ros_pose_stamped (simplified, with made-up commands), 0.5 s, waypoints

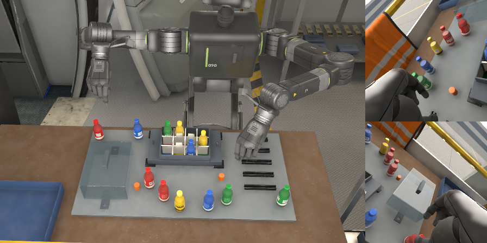R 400 -428 213, 5 0 -100, 100 0 5, 20, tips 15 23 125, 15 71 125, 6 44 75, -10 40 66, -22 39 60. L 579 47 133, 3 -4 -100, -79 61 -5, 19, tips 15 -23 125, 15 -71 126, 6 -43 73, -10 -41 65, -22 -39 59. Base. Camera 1336 -132 1087, -69 -2 -73, -3 100 0
right_pose: {position: {x: 0.3995, y: -0.4282, z: 0.2128}, orientation: {x: 0.707, y: 0.707, z: 0.020, w: 0.019}}
right_gripper: {position: 0.0199}
right_thumb: {thumb_x: 0.0146, thumb_y: 0.0226, thumb_z: 0.1247}
right_index: {index_x: 0.0152, index_y: 0.0714, index_z: 0.1254}
right_middle: {middle_x: 0.0063, middle_y: 0.0436, middle_z: 0.0745}
right_ring: {ring_x: -0.0101, ring_y: 0.0399, ring_z: 0.0662}
right_little: {little_x: -0.0216, little_y: 0.0394, little_z: 0.0597}
left_pose: {position: {x: 0.5792, y: 0.0466, z: 0.1335}, orientation: {x: -0.442, y: 0.897, z: -0.022, w: 0.006}}
left_gripper: {position: 0.0187}
left_thumb: {thumb_x: 0.0150, thumb_y: -0.0232, thumb_z: 0.1246}
left_index: {index_x: 0.0149, index_y: -0.0707, index_z: 0.1257}
left_middle: {middle_x: 0.0064, middle_y: -0.0430, middle_z: 0.0727}
left_ring: {ring_x: -0.0099, ring_y: -0.0406, ring_z: 0.0651}
left_little: {little_x: -0.0216, little_y: -0.0394, little_z: 0.0590}
base: {forward: 0.0000, left: 0.0000, turn_left: 0.000}

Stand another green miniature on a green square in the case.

right_pose: {position: {x: 0.4000, y: -0.4282, z: 0.2138}, orientation: {x: 0.706, y: 0.707, z: 0.021, w: 0.019}}
right_gripper: {position: 0.0197}
right_thumb: {thumb_x: 0.0148, thumb_y: 0.0225, thumb_z: 0.1247}
right_index: {index_x: 0.0151, index_y: 0.0717, index_z: 0.1254}
right_middle: {middle_x: 0.0063, middle_y: 0.0436, middle_z: 0.0746}
right_little: {little_x: -0.0214, little_y: 0.0394, little_z: 0.0598}
left_pose: {position: {x: 0.6892, y: 0.1803, z: 0.1325}, orientation: {x: -0.500, y: 0.866, z: -0.024, w: 0.011}}
left_gripper: {position: 0.0186}
left_thumb: {thumb_x: 0.0151, thumb_y: -0.0233, thumb_z: 0.1246}
left_index: {index_x: 0.0148, index_y: -0.0703, index_z: 0.1257}
left_middle: {middle_x: 0.0064, middle_y: -0.0431, middle_z: 0.0741}
left_ring: {ring_x: -0.0099, ring_y: -0.0406, ring_z: 0.0661}
left_little: {little_x: -0.0213, little_y: -0.0393, little_z: 0.0584}
base: {forward: 0.0001, left: 0.0001, turn_left: 0.000}
